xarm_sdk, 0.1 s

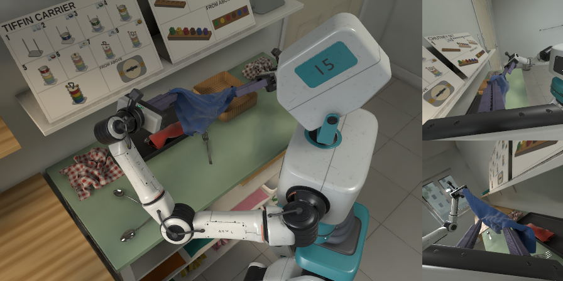R 408 -196 1077, 61 79 -11, 58 -53 -62, 62. L 512 64 1224, -8 -95 -29, -99 12 -10, 2. Base. Camera 51 764 1942, 29 -61 -74, -90 -43 0
right.set_servo_cartesian([407.6, -196.0, 1076.5, -99.6, -50.8, -30.2])
right.set_gripper_position(409)
left.set_servo_cartesian([512.0, 64.0, 1224.0, -160.9, -71.9, -115.1])
left.set_gripper_position(12)
base.move(0.0, 0.0, 0.0)

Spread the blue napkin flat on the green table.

left.set_servo_cartesian([512.4, 67.5, 1229.7, -160.8, -72.0, -115.1])
left.set_gripper_position(19)
base.move(0.0, 0.1, 0.0)
